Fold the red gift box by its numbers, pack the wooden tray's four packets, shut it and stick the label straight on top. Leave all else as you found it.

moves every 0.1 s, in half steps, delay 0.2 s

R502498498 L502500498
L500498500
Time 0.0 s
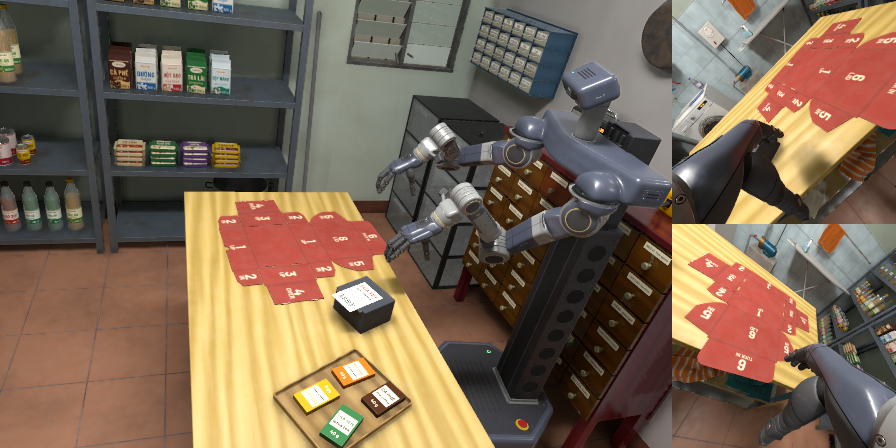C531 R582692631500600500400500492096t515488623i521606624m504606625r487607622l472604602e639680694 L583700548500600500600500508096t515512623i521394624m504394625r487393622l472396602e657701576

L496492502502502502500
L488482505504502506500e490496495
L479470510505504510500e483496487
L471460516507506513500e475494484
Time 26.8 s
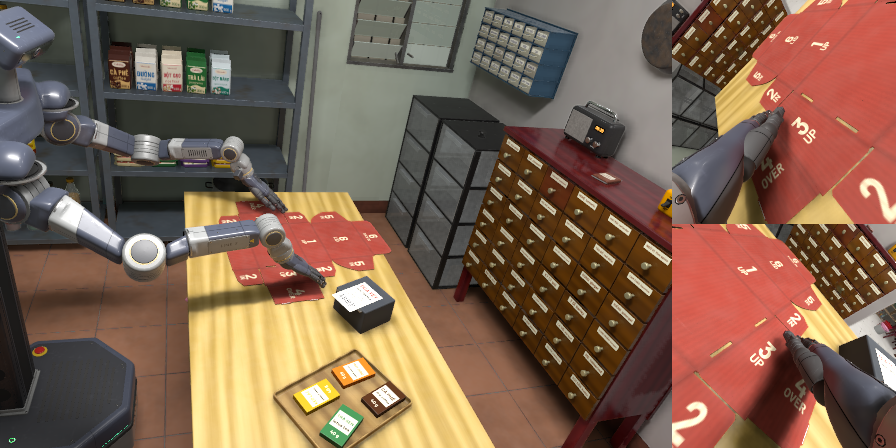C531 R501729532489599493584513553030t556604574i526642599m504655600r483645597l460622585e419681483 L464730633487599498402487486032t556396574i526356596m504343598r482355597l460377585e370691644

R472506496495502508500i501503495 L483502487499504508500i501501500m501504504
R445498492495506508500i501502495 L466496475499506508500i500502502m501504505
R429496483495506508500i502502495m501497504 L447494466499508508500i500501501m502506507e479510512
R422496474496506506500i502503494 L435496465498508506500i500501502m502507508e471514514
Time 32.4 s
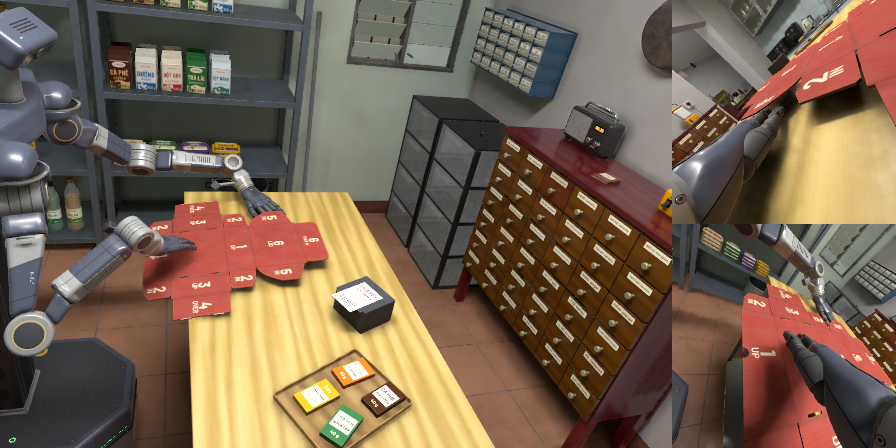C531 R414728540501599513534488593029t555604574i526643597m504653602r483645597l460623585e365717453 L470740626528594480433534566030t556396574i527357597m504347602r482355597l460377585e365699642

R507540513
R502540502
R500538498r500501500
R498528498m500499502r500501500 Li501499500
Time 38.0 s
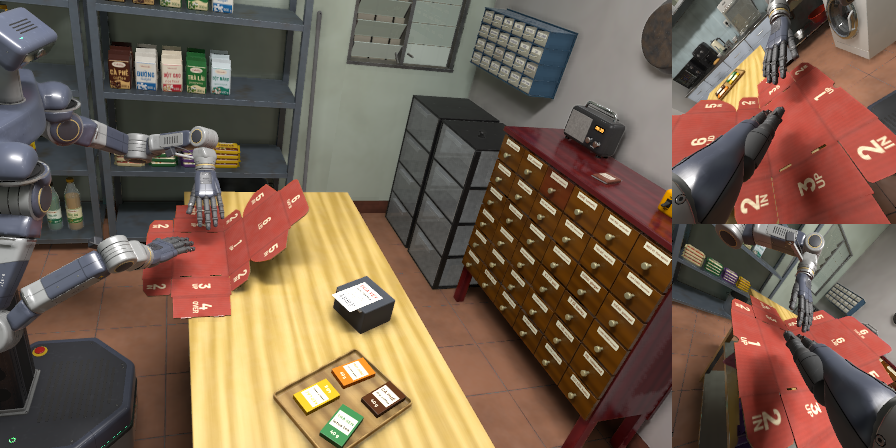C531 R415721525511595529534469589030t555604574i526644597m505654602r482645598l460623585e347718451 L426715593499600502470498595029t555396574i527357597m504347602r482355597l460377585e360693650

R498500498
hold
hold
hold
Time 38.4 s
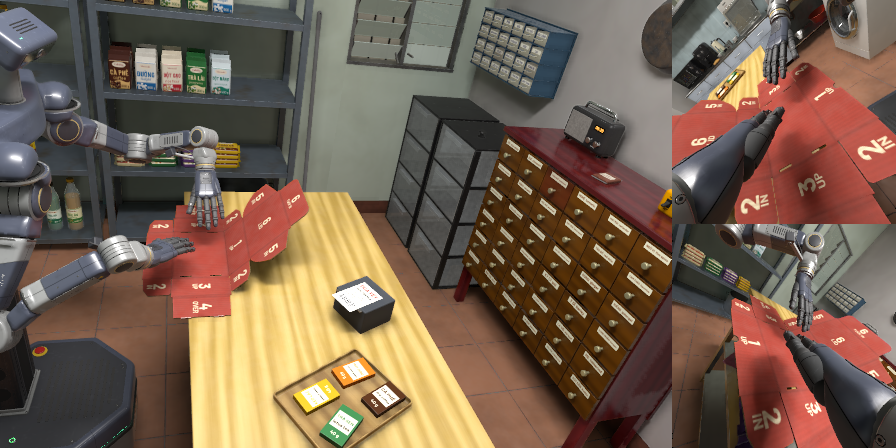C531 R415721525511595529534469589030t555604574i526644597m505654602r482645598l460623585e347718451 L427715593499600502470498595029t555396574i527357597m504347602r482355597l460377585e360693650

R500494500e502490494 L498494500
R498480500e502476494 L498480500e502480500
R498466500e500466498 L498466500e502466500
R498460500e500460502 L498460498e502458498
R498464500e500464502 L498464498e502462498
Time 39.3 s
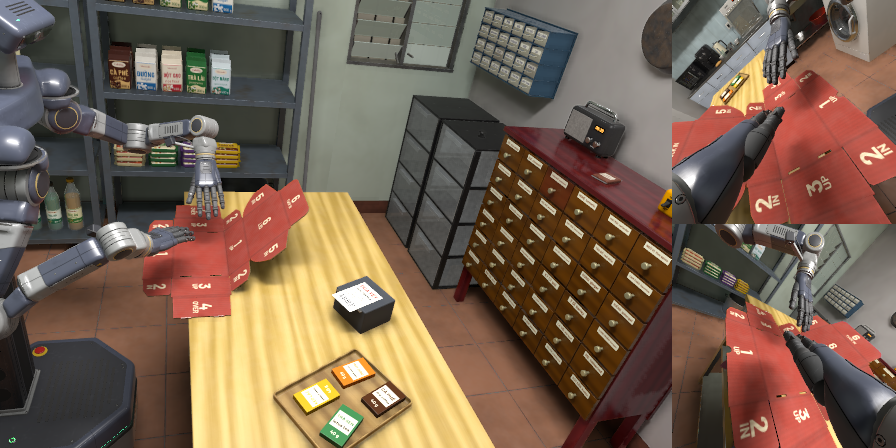C531 R415712525511595529534469589030t555604574i526644597m505654602r482645598l460623585e347708450 L426705593499600502470498595029t555396574i527357597m504347602r482355597l460377585e360684650

hold
B499500500
B491496500
B478490500
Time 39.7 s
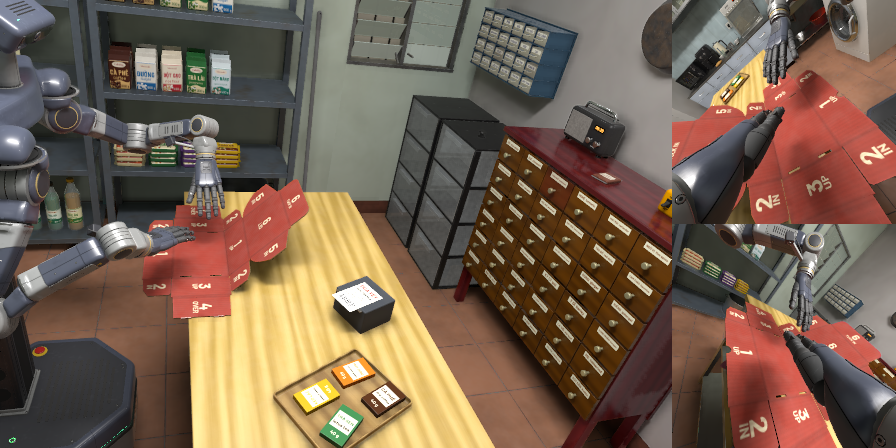C531 R416712525511595529534469589030t555604574i526644597m505654602r482645598l460623585e347708450 L427705593499600502470498595029t555396574i527357597m504347602r482355597l460377585e360684650

B465485499
R489496491 B461484499
B466486499
B479491499
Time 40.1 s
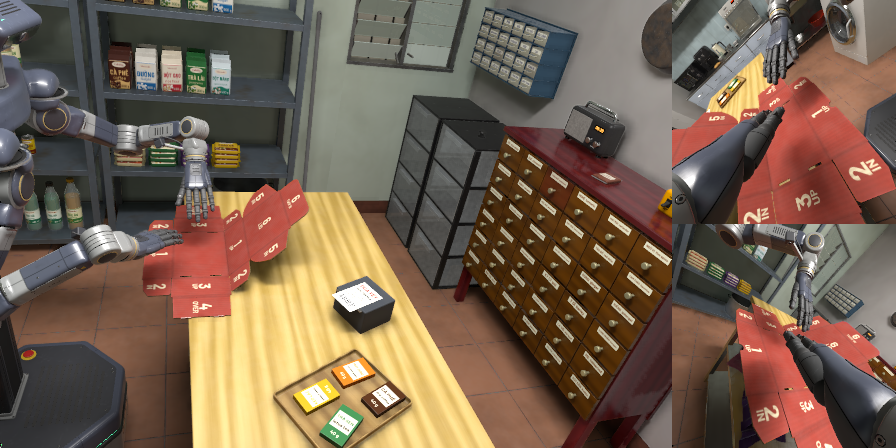C531 R406712518511595528534470589030t555604574i526644597m505654602r482645598l460623585e339708444 L417706586499600501470498596029t555396574i527357597m504347602r482355597l460377585e352684645

hold
hold
hold
hold
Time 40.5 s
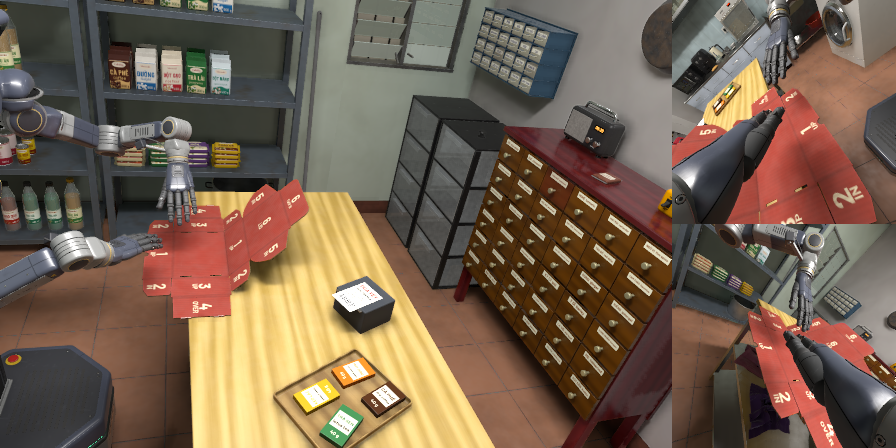C531 R399712511511595529534469589030t555604574i526644597m505654602r482645598l460623585e330708438 L410705579500600502471498596029t555396574i527357597m504347602r482355597l460377585e344684638

hold
hold
hold
hold
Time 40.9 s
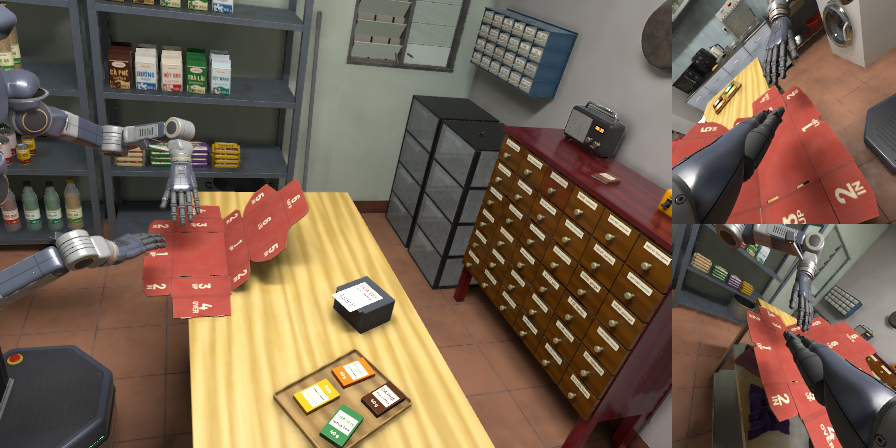C531 R400712512511595529534469589030t555604574i526644597m505654602r482645598l460623585e331708438 L411705580500600502471498596029t555396574i527357597m504347602r482355597l460377585e345684638

hold
hold
Lt502501500i500501501
Lt515514508i498508509m500505505r500502502
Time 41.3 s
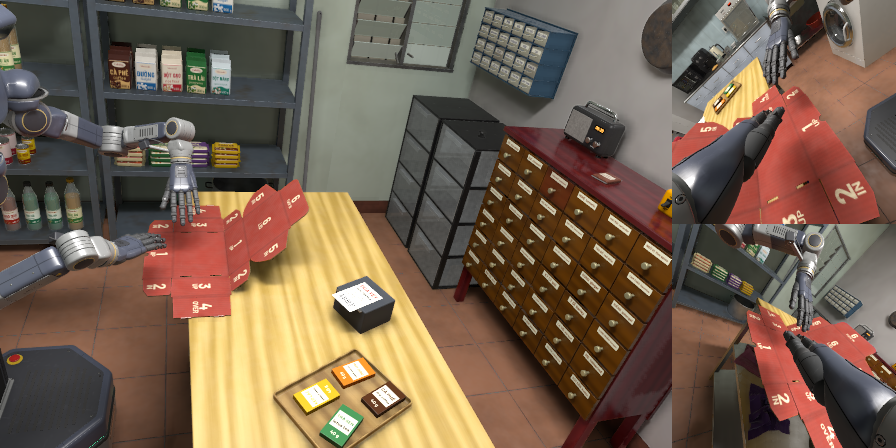C531 R400712512511595528534470589030t555604574i526644597m505654602r482645598l460623585e331708438 L411706580499600502471498596029t555396574i527357597m504347602r482355597l460377585e345684638

Lt523542527i496519518m500516514r502510510l502502503
Lt506571542i495527521m500527518r503520517l505506508
Lt466590543i496526517m500537517r504530519l509513513
Lt444578526m500527510r503520512l509513512
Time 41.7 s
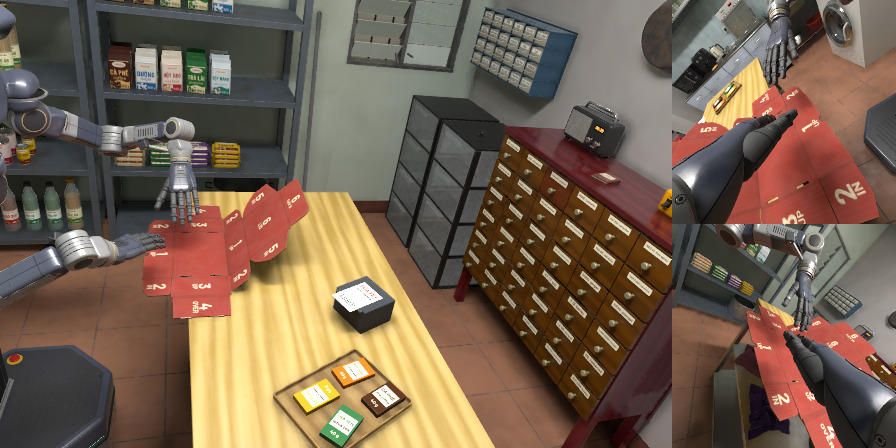C531 R400712512511595529534469589030t555604574i526644597m505654602r482645598l460623585e331708438 L411705580500600502471498596041t575419589i524369610m504357612r483361603l461378587e345684638

Lt454544509i499511505m500517505r502517507
Lt477523497m500508501r501509504l503505504
Lt488509497l502504503
Rt502499501i500499501 Lt493505498
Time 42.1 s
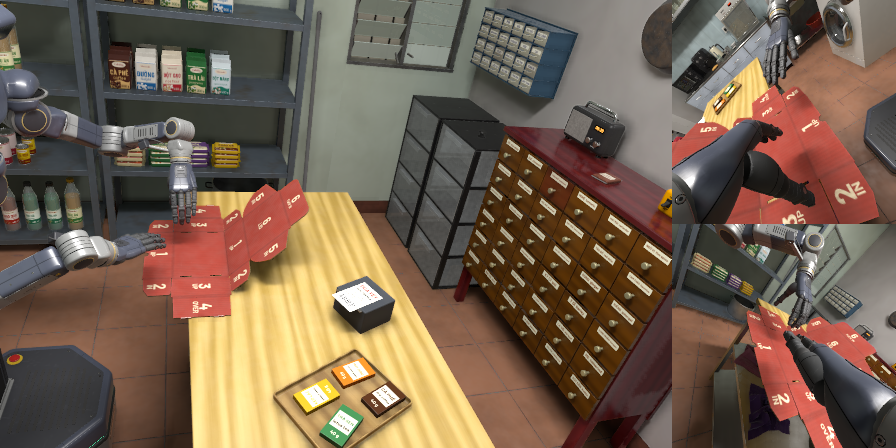C531 R400712512511595529534469589030t555604574i526644597m505654602r482645598l460623585e331708438 L411705580499600502471498596096t524505625i521392623m504390625r487389620l470392600e345684638

Rt518483510i499492509m500494506r500499502 Lr500501500
Rt522455528i497479519m500480515r502490509l502498503
Rt503426543i495469522m499467519r503483515l504496506
Rt462410541i496471518m499466515r504474517l508489512
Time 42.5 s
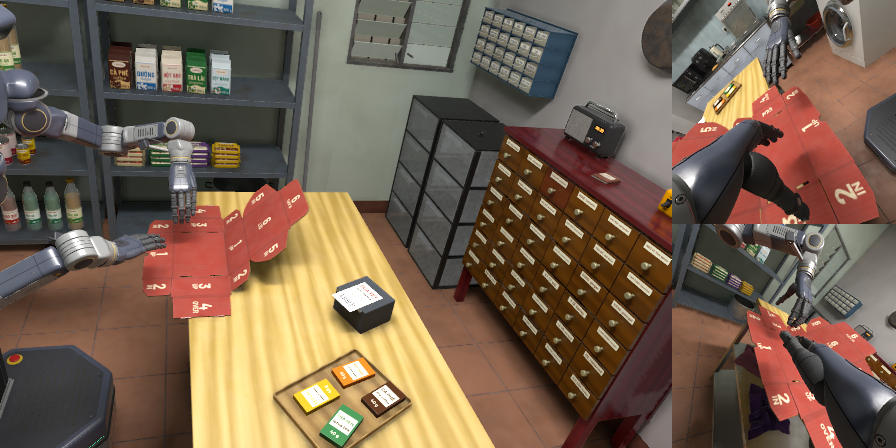C531 R400712512511595529534469589034t565596579i526639602m505650606r482644598l460623585e331708438 L411705580499600502471498596096t516512623i521394624m504393625r487393622l472396602e345684638

Rt442424523m500476509r503473515l509487512
Rt456455506m500485504r502480509
Rt475479497r501489504l504494505
Rt490493498l502496503
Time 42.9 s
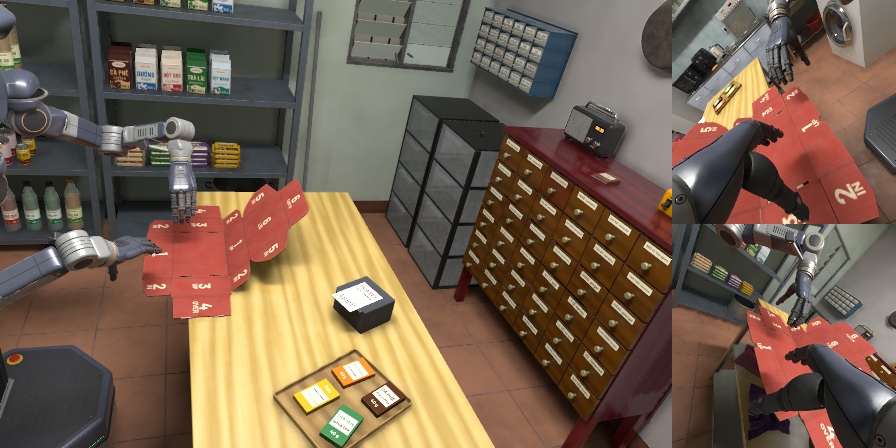C531 R400712512511595529534469589095t531500626i521608623m504612625r487614619l469610598e331708438 L411705580499600502471498596096t515512623i521394624m504393625r487393622l472396602e345684638

R497502512504502498500t494508500i500492501m500491500r500491500l502492505 L510504497
R495506537509504491500t497512501i500488501m500487500r500487500l501490506 L533518489
R494506557513506485500t499513501i500487501r500487500e475506512 L551526482
R495506563515506483500t500510500i500488500m500488500r500488500l501491504e486482475 L557528480
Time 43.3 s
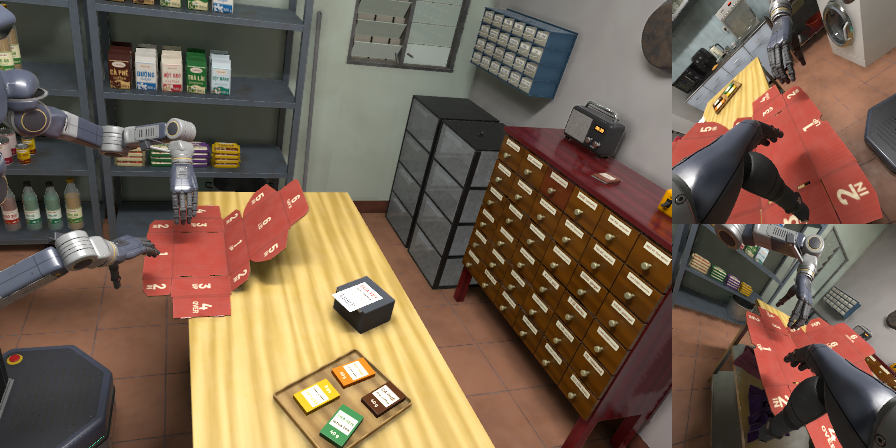C531 R400712514513594530535467588093t515494624i521601625m504602626r487603621l472602603e330709439 L413706580499600502471498596096t515512623i521394624m504393625r487393622l472396602e345684638

R493508561515506483500t500503500i500498500m500499500r500494500e495474464 L557528482
R491510561515506485500t501514500i500493500m500496500r500495500l501494502e500482476 L557530482
R491510561515506485500t500501500i500499500m500500499l500497501e503492490 L553530482
R493512561515506483500t500511500i500493500m500495500e504500500 L543532487
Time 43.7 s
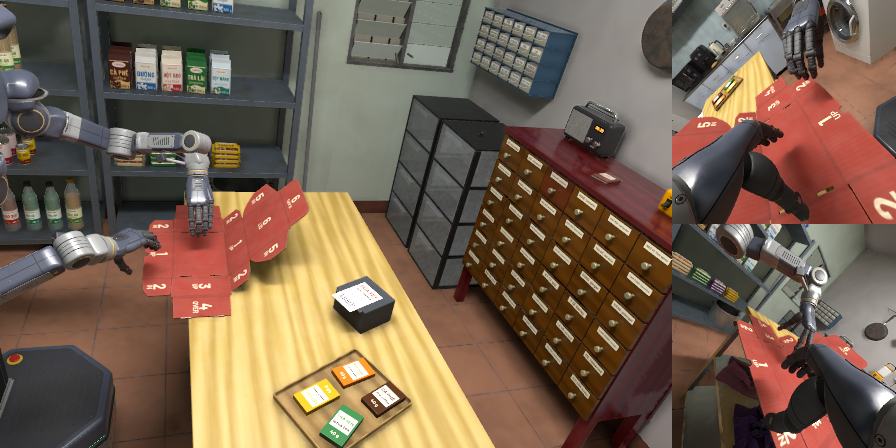C531 R399714528525589539534454582071t515505625i521590625m504592626r487589621l473592608e326707437 L426713576499600502471498596096t515512623i521394624m504393625r487393622l472396602e354682632

R492518551513506487500t500496500i499500500e506502500 L529532490
R492532531509504491500i500501500e511492489 L516530495
R495544514i500502500e520486478 L504528498
R498548506e521486482 L500526498
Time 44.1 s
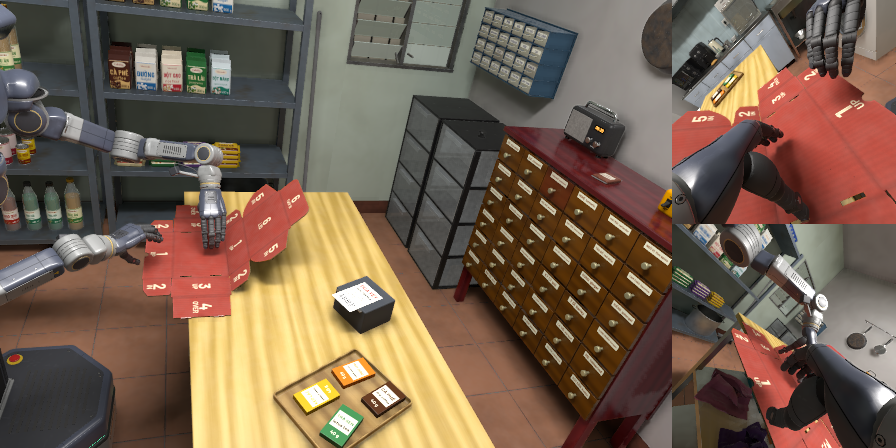C531 R398718541536581546532443575061t515511625i521585626m504588625r487587621l473590609e327706436 L435720573499600502471498596096t515512623i521394624m504393625r487393622l472396602e360681626

R508542505e520498498 L498526500
R529528514e529512514 L498526500
R535502517e530522526 L496524500
R525472510e510524529
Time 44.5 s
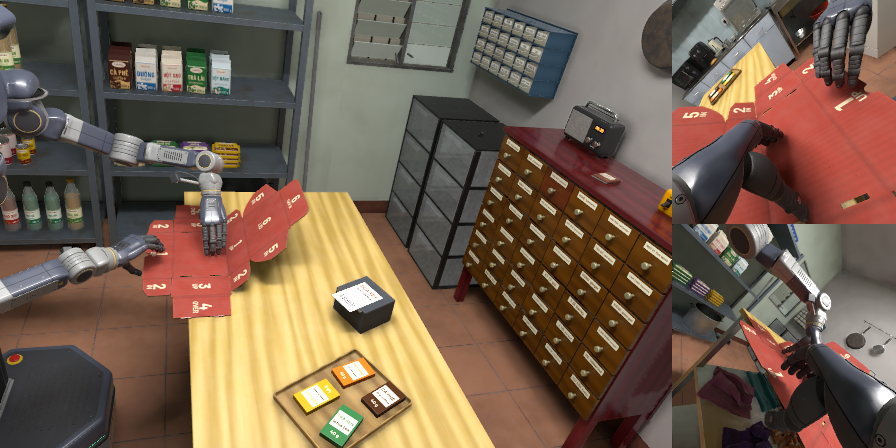C531 R400727542537580547532442575065t515507625i521587626m504587626r487587621l473590609e331704433 L435725573500600501471499596096t515512623i521394624m504394624r487393622l472396602e360683624

R518452505498502502500e497528538 Lm499500502
R526444504498506506500t498502500 L496520500
R539446507499510508500t496505500 Lm500500503
R547450508501512512500t495507500
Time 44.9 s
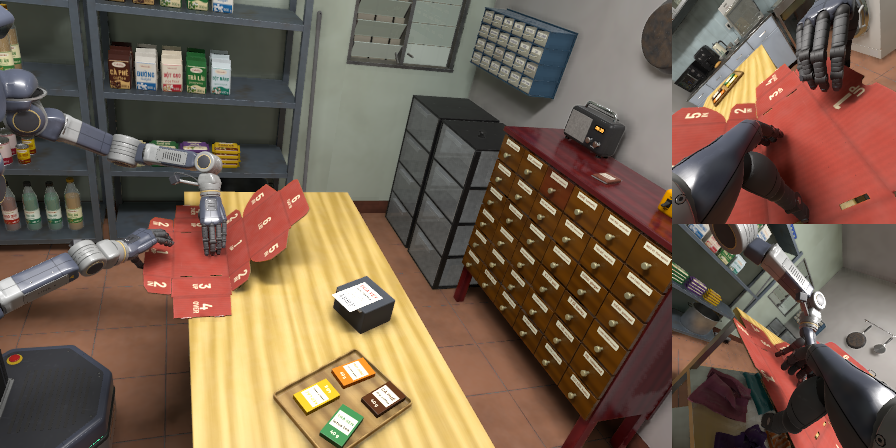C531 R405721545536581546533443575070t518502624i521587626m504587626r487587621l473590609e334709439 L435726573502600499470502595096t515512623i521394624m504394624r487393622l472396602e359685624

R551458508501512516500t494509500
R551472506503512518500t493510500
R548484504503510518500t494510500
R552486504503510514500t495509500
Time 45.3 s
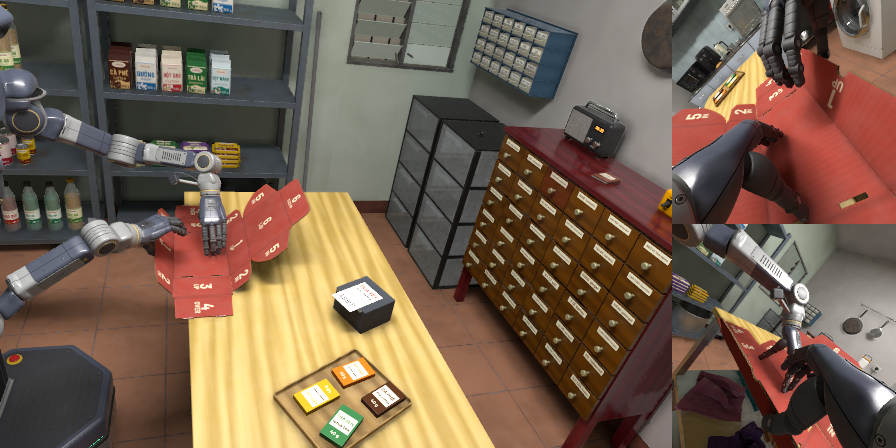C531 R414711546531585544546447571069t517503624i521587626m504587626r487587621l473590609e337718458 L435726573502600498470502595096t515512623i521394624m503393625r487393622l472396602e359685624

R563488507501512512500t495509500
R567498511501514508500t495509500 Lt500501499
R563508511498512502500 Lt499503498m501500502
R520504500500504498500 Lt499504498
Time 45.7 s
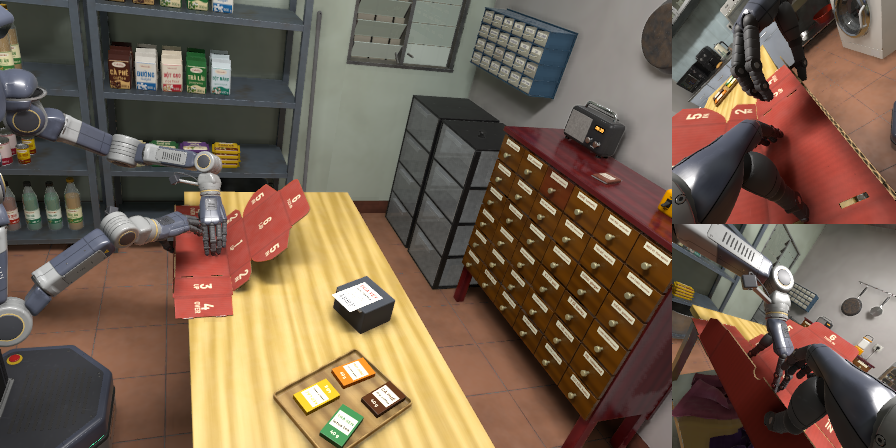C531 R425709548524587542557452567066t516506624i521587626m504587626r487587621l473590609e351716459 L435726573502600498470502595096t515512623i521394624m504393625r487393622l472396602e359685624

R463492487504492494500 Lt499504498
R445492484503490490500 Lt500499501
R461498489499494490500t499502500e450514508 Lm500501502
R477506494498496494500t500499500 Lt501497502
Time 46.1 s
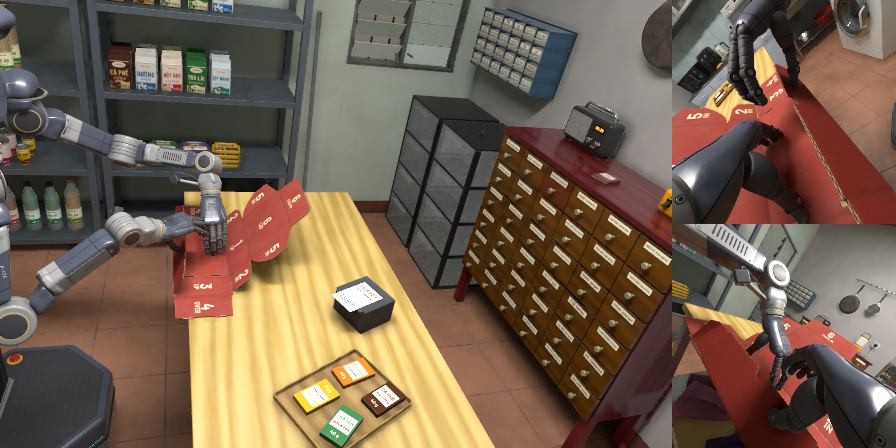C531 R424709548525587543556451566060t512512624i521587626m504587626r487587621l473590609e353716460 L436726573502600498470503595096t514516621i521394624m505393625r487393622l472396602e358685625

R481508493498496494500t501498500
R481510491500496494500t501497500 Lt500498501
R481508491500496494500t501497500e449514538
R481508491498496494500t501496500e434518581 Lt500497501
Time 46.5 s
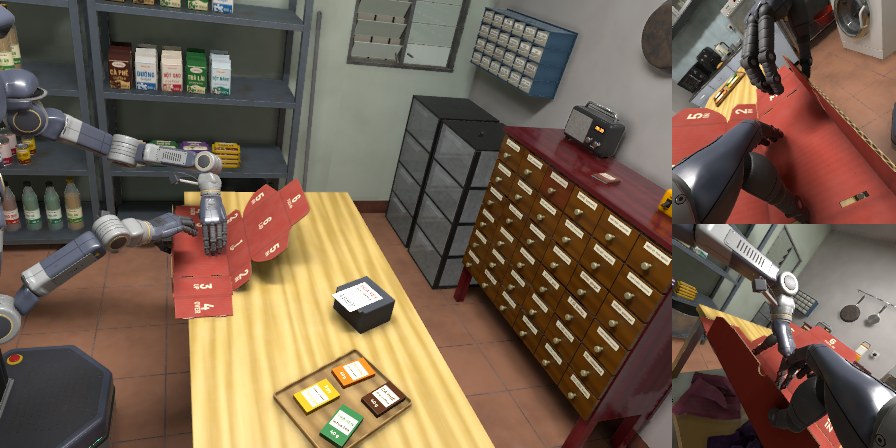C531 R419710547529586543552449568060t513512624i521587626m504587626r487587621l473590609e343719462 L436726573502600498470503595096t515514622i521394624m505393626r487393622l472396602e358685625

R479508494498496494500e418512635 Lm500502501
R489506483498506498500t501497500e422496655 Lt500497501
R501512464496522502500e439482619
R510518449494530506500e455480572 Lt501497501
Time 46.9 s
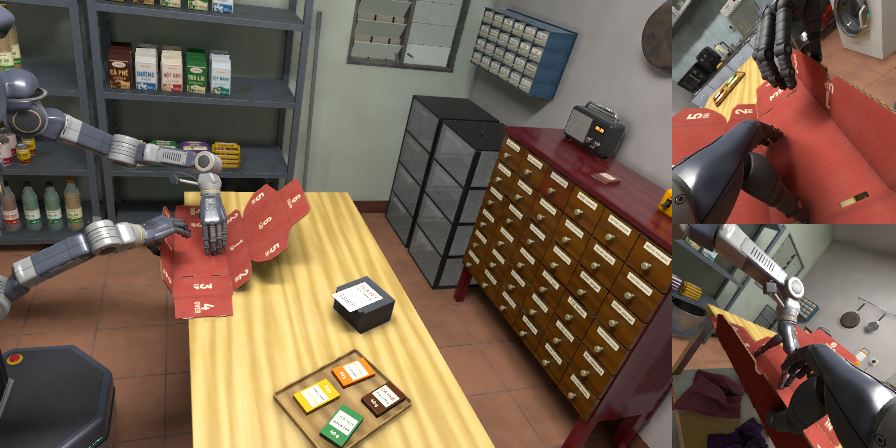C531 R415712545531585543548447570064t514508624i521587626m504587626r487587621l473590609e328722481 L436726573502600498470503595096t515513623i521394624m504393625r487393622l472396602e358685625

R512520447493532509500
R516518445495534508500 Lt501497501m500503502
R514516447495534508500
R514516447495534508500
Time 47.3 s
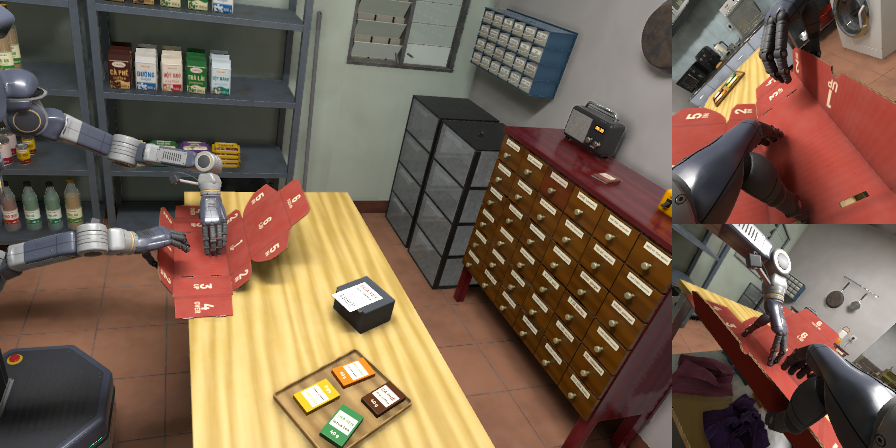C531 R417715536535587533563451561065t515507624i521587626m504587626r487587621l473590609e317718501 L435726573502600498470502595096t515513623i521394624m504393625r487393622l472396602e359685625

R514516445495534508500e489484537
R511512459496524506500e494488531
R505506482498510502500e497494512 Lm500503502
Lt501496501
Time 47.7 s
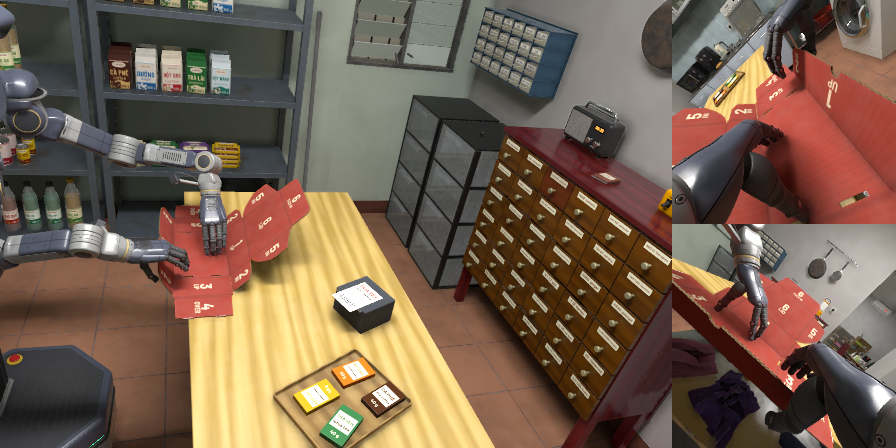C531 R420719522537591519581459542065t515507624i521587626m504587626r487587621l473590609e313715508 L435726573502600498470502595096t515513623i521394624m504393625r487393622l472396602e359685624

hold
Lm500504502
R507498481
R512500453
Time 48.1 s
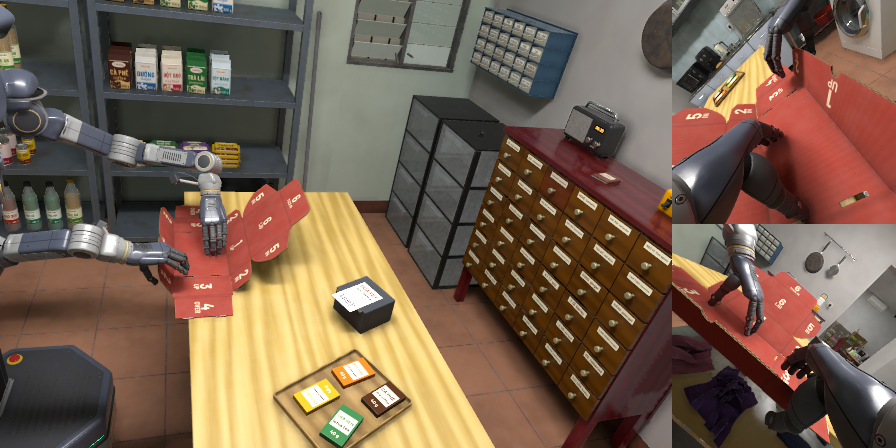C531 R421720521537591518582459540065t515507624i521587626m504587626r487587621l473590609e312714510 L435726573502600498470502595096t515512623i521394624m504393625r487393622l472396602e359685624

R517500432
R519500428
R514500447
Re512504493 Lm500504503
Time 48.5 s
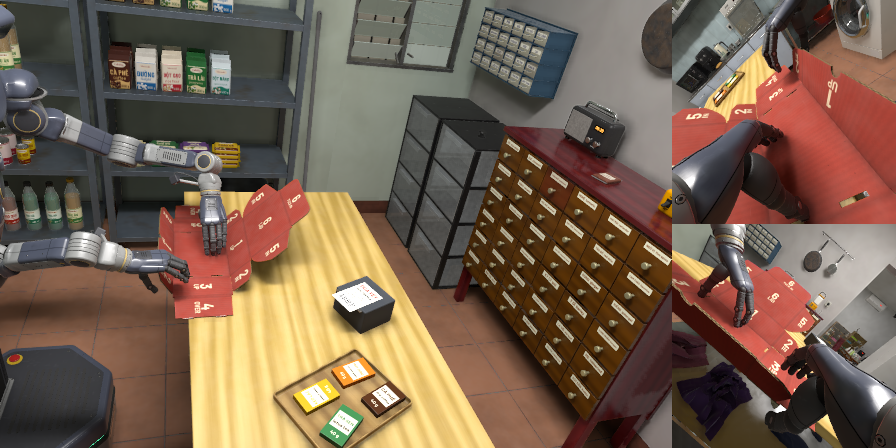C531 R423719513537591518582459540065t515507624i521587626m504587626r487587621l473590609e317717505 L435726573502600498470502595096t515512623i521394624m504393625r487393622l472396602e359685624

R500500496
hold
Lt501496501m500504502
L496522498
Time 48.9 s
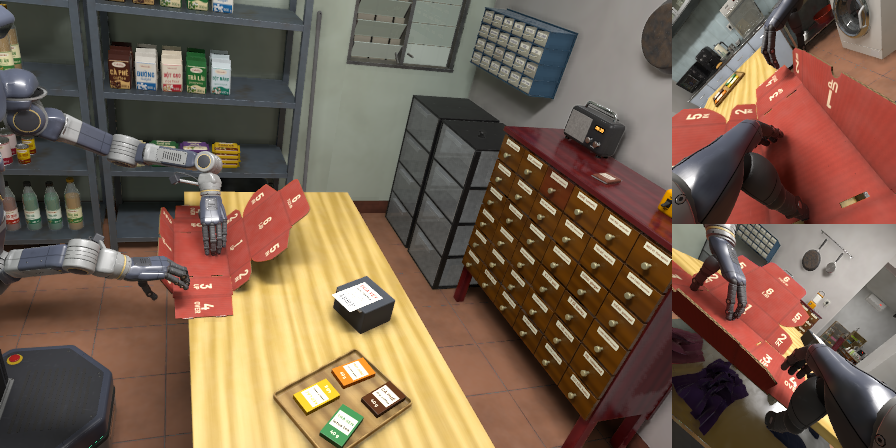C531 R425719506537591518582459540065t515507624i521587626m504587626r487587621l473590609e321719501 L435726573502600498470503595096t515511623i521394624m504393626r487393622l472396602e359685624

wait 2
R504498500500502500500
R510490497500502498500
R516482495500502494500 Lt500496500
R522476494499504492500 Lt500497500
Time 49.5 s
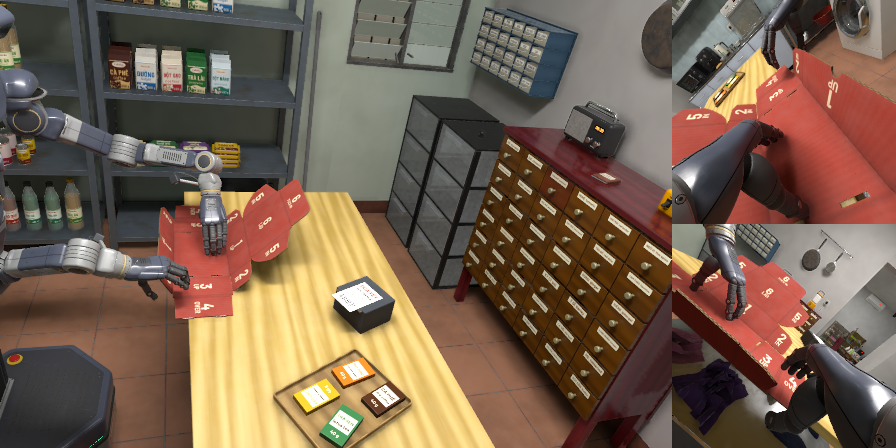C531 R425719506537591518582459540065t515507624i521587626m504587626r487587621l473590609e321719501 L436726573502600498470503595096t516511623i521394624m504394626r487393622l472396602e359685624

R526470494499504492500
R526464496499504490500 Lt500497501
R526464500501502490500 Lm499504501
R522466504501500490500e526504422
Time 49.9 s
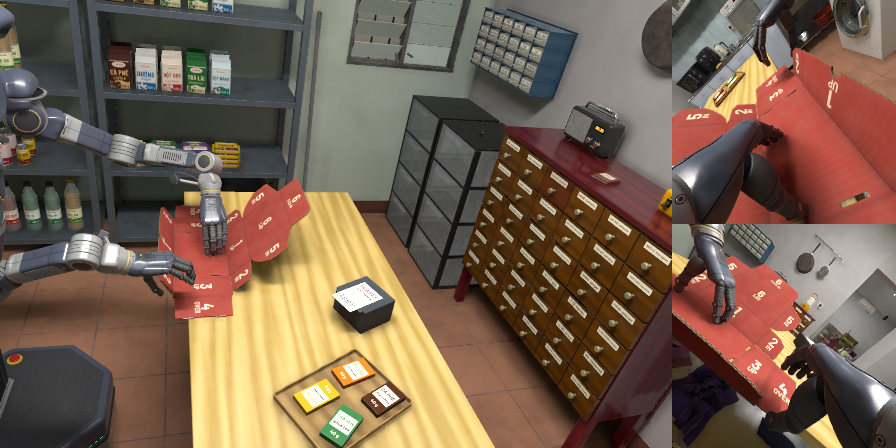C531 R430714505542589516581455538065t515507624i521587626m504587626r487587621l473590609e324721492 L436726573502600498470503595096t516510623i521394624m504394626r487393622l472396602e359685624

R517472507501500490500e524498416
R511480509e521492410
R505492510500498496500e521482404
R497502512500496498500e515474403 Lt500498500
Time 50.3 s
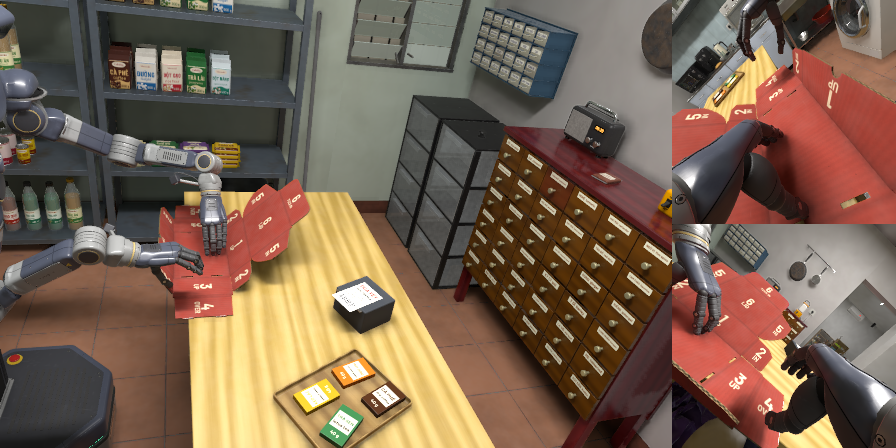C531 R435706506548586516578449537065t515507624i521587626m504587626r487587621l473590609e330722474 L436726573502600498471502596096t515510623i521394624m504394625r487393622l472396602e359685624

R490514507500498502500e509468405 Lm500503502
R484524503500498506500e507462409
R480532502501496510500e504458417
R478536498501496510500e500456428
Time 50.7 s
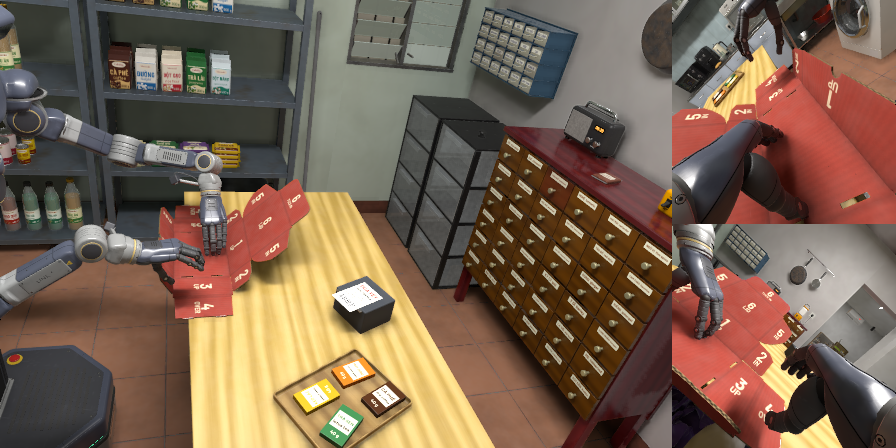C531 R434707508549586517577449539065t515507624i521587626m504587626r487587621l473590609e334717453 L436726573502600498471502596096t515510623i521394624m504394625r487393622l472396602e359685624

R475538492501498510500e497456436
R475536490501500512500e496462448 Lm500503503
R479528492501500510500e499468462
R485522493499500508500e500474472
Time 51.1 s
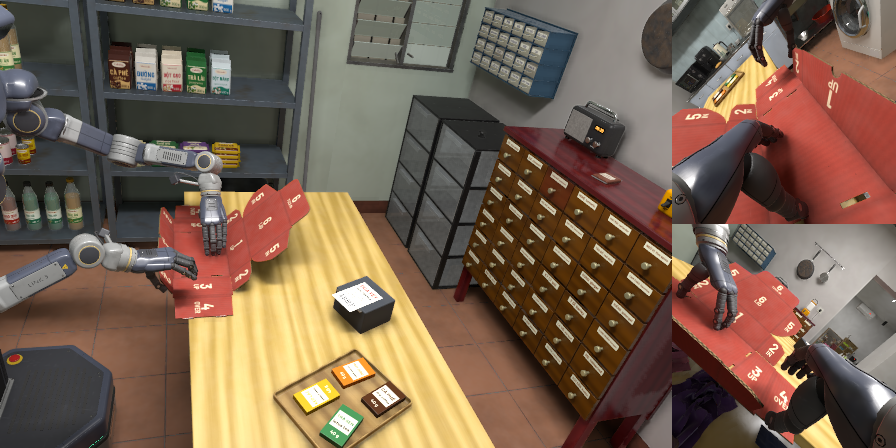C531 R429714508542589518579454540065t515507624i521587626m504587626r487587621l473590609e333707437 L436726573502600498470502596096t515510623i521394624m504394625r487393622l472396602e359685624

R490514495e499484484
R496506496500500502500
hold
hold
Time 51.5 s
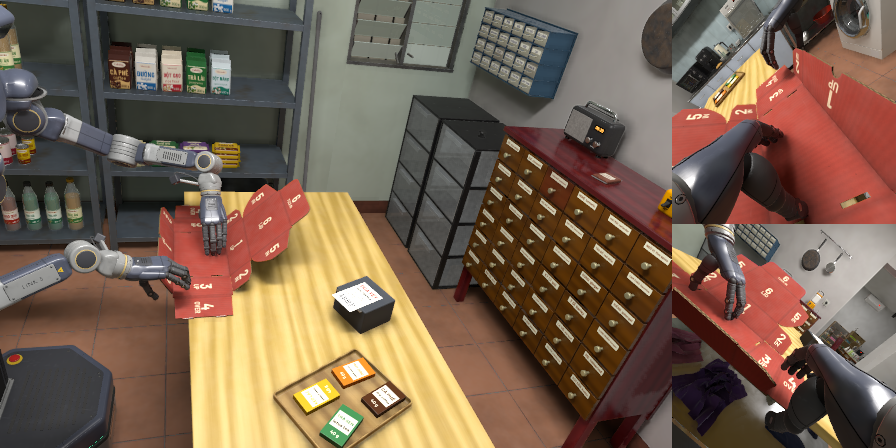C531 R425719506537591518582459540065t515507624i521587626m504587626r487587621l473590609e333702430 L436726573502600498470503595096t515509623i521394624m504394626r487393622l472396602e359685624

hold
Lm500502501
hold
hold
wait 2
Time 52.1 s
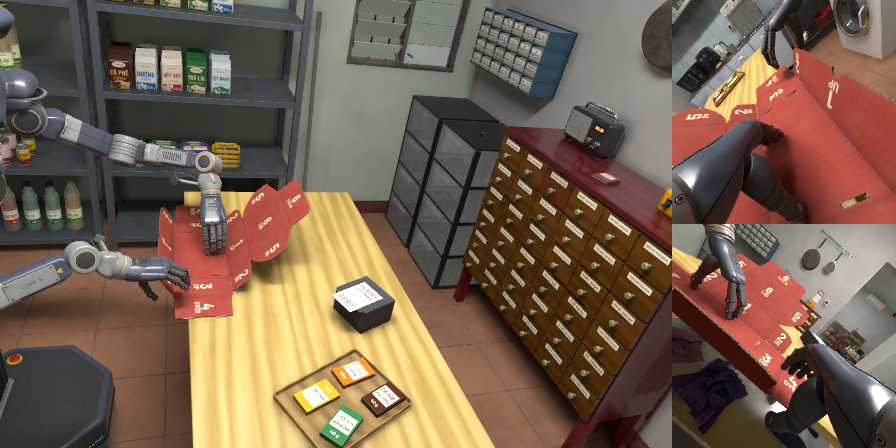C531 R425720506537591518582459540065t515507624i521587626m504587626r487587621l473590609e333701430 L436726573502600498470502595096t515509623i521394624m504394625r487393622l472396602e359685624

hold
Lm499501502
hold
hold
hold
hold
hold
hold
hold
hold
Lt501499500
hold
hold
hold
hold
Lm500501502
hold
hold
hold
hold
Lm499501501
hold
hold
hold
hold
hold
hold
hold
hold
hold
hold
Lm499500502
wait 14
Lm500500501
hold
hold
hold
hold
hold
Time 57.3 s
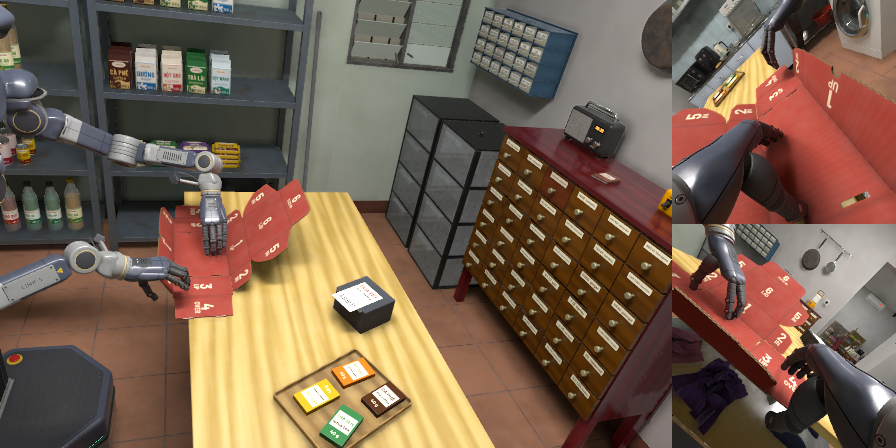C531 R425720506537591518582459540065t515507624i521587626m504587626r487587621l473590609e333701430 L436726573502600498470502596096t516509622i521394624m504394625r487393622l472396602e359685624

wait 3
Lm499500502
hold
R500502504
R504504520498504504500
R507506538497506508500
R508508548497508508500
R512506545495508508500
R528494530495504508500
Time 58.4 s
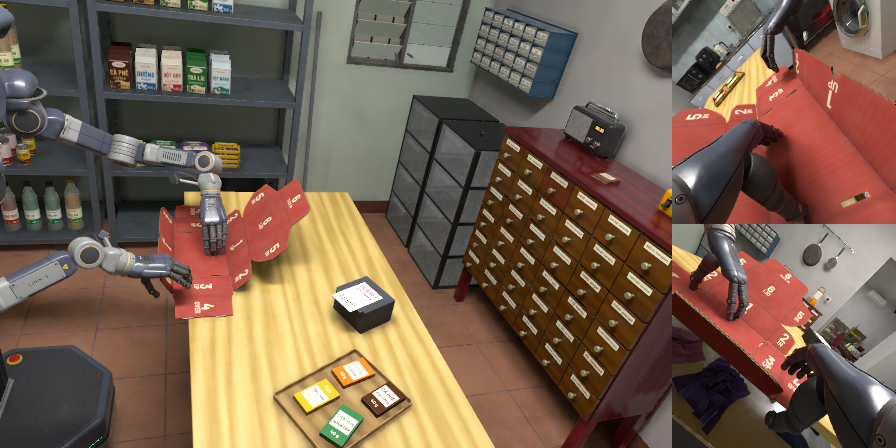C531 R425720509535592517584461539065t515507624i521587626m504587626r487587621l473590609e337706435 L436726573502600498470502596096t516509623i521394624m504394625r487393622l472396602e359685624

R543482517497502508500
R552478518497500510500e595478509 Lm499501501
R550478528495500512500e607464506
R541478541495500512500t500501500
